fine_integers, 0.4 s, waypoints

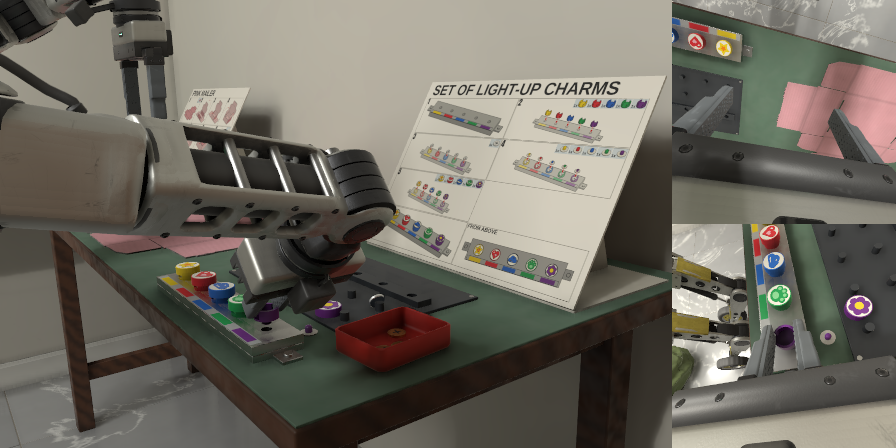R 399 -309 829, 0 77 -64, 100 0 0, 22. L 403 61 1021, 0 0 -100, 0 100 0, 110. Base. Camera 123 -877 1051, 53 82 -22, 84 -55 -3
39876,-30925,82867,-16979,-16977,-7918,2195,40302,6133,102055,-6,-31415,11,11000,0,0,0

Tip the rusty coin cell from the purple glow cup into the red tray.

39824,-30918,81869,-16994,-17008,-7880,0,40269,6114,102069,-8,-31416,7,11000,-17,-1,0
